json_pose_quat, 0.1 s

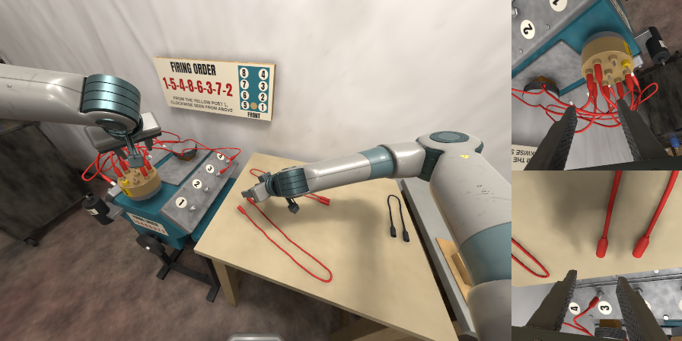R 609 17 72, 56 44 -71, -62 79 0, 55. L 570 352 285, 54 45 -71, -65 76 0, 56. Base. Head 0 40. Camera 140 1 571, 76 0 -65, 0 -100 0
{"right": {"position": [0.609, 0.017, 0.072], "rotation": [0.361, -0.303, 0.873, 0.124], "gripper": 0.055}, "left": {"position": [0.570, 0.352, 0.285], "rotation": [0.358, -0.319, 0.868, 0.131], "gripper": 0.056}, "base": [0.000, 0.000, 0.000], "head": [-0.001, 0.700]}

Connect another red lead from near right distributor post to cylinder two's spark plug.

{"right": {"position": [0.609, 0.020, 0.049], "rotation": [0.351, -0.307, 0.876, 0.125], "gripper": 0.024}, "head": [0.000, 0.699]}
